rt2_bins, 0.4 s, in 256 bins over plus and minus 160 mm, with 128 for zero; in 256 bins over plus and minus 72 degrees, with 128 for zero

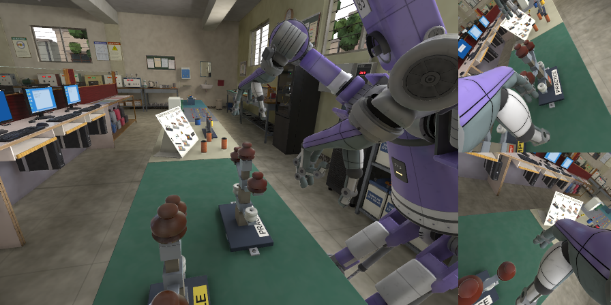R 495 -81 351, 0 1 -100, 71 -71 -1, 96, tips 13 -8 124, 24 102 126, 6 103 125, -10 40 65. L 383 243 272, 0 0 -100, -50 86 0, 60, tips 15 -9 125, 24 -84 125, 7 -84 125, -10 -40 66. Base. Camera 557 574 456, -1 -94 -34, -100 0 2

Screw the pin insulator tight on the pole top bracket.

0 128 126 128 128 128 128 0 128 128 128 129 131 128 128 128 128 128 128 128 128 128 128 128 128 128 95 128 128 128 128 128 128 128 128 128 128 128 128 128 128 128
